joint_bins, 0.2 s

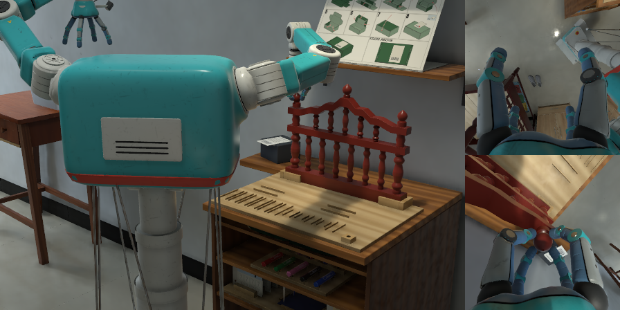R joints 80 49 -54 54 81 -104 -27, 590 -355 305, -2 0 -100, 68 74 -1, 32, tips 0 -22 123, 23 0 122, 0 24 123, -23 0 123. L joints 104 70 -65 87 -67 115 -44, 440 312 504, 0 0 -100, 0 -100 0, 126, tips 0 73 123, 73 0 123, 0 -73 123, -73 0 123. Torso joints 499. Base. Camera -1501 -368 746, 95 11 -30, 11 -99 -1

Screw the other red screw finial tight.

129 127 128 127 128 128 43 65 128 128 128 127 128 128 128 128 128 128 128 128 128 128 128 128 128 128 128 255 128 128 128 128 128 128 128 128 128 128 128 128 128 128 128 128
